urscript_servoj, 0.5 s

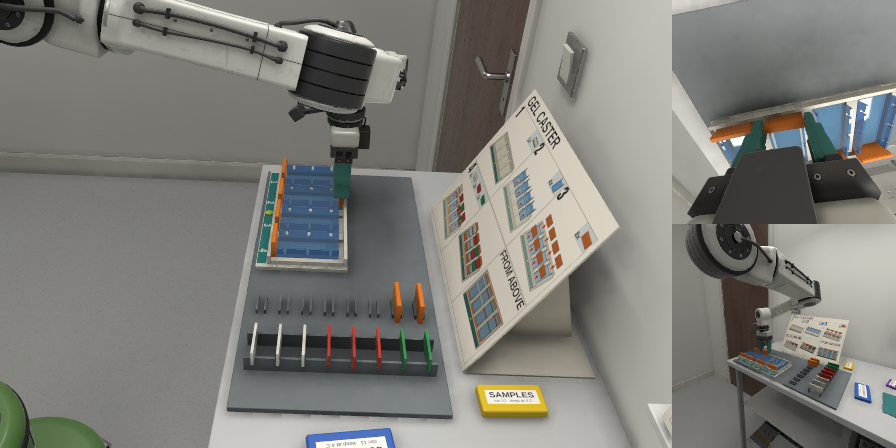R joints 10 80 -109 86 -100 76 -101, 727 262 67, 0 -9 -100, 0 -100 9, 55. Torso joints 557. Base. Camera 686 -802 707, 3 82 -57, 100 0 5
servoj([0.1707, 1.4028, -1.8968, 1.4924, -1.7373, 1.3239, -1.7573])
rq_move(106)
set_torso([0.557])
set_base([0.000, 0.000, 0.0000])

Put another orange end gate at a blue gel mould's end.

servoj([0.2287, 1.3807, -1.8946, 1.5327, -1.7654, 1.2507, -1.7680])
rq_move(122)
set_base([0.000, 0.000, 0.0002])
